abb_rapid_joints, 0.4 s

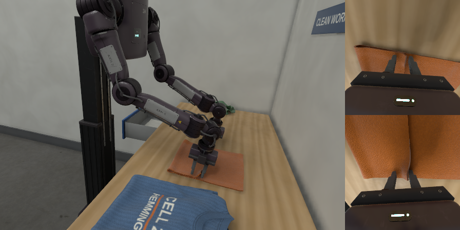R joints 18 0 -9 54 -20 -79 -62, 483 -155 824, -14 0 -99, 99 -1 -14, 34. L joints 22 -9 -10 47 12 -78 90, 496 109 824, -15 0 -99, 99 -1 -15, 34. Torso joints 940. Base. Camera 554 -921 1372, -24 90 -36, 96 28 7
T_ROB_R: MoveAbsJ [18.4,-0.1,-8.6,53.8,-20.4,-79.3,-61.8], vmax, fine, tool0;
T_ROB_R: g_MoveTo 33.7;
T_ROB_L: MoveAbsJ [21.9,-8.8,-9.7,47.1,12.1,-77.9,90.2], vmax, fine, tool0;
T_ROB_L: g_MoveTo 33.5;
Set_torso [940.3];
Set_base [0.0,0.0,0.0];

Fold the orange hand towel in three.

T_ROB_R: MoveAbsJ [17.0,0.0,-7.6,59.1,-21.6,-82.0,-61.2], vmax, fine, tool0;
T_ROB_L: MoveAbsJ [20.8,-8.4,-10.8,52.2,13.2,-80.9,89.7], vmax, fine, tool0;
Set_base [0.0,-0.1,0.0];
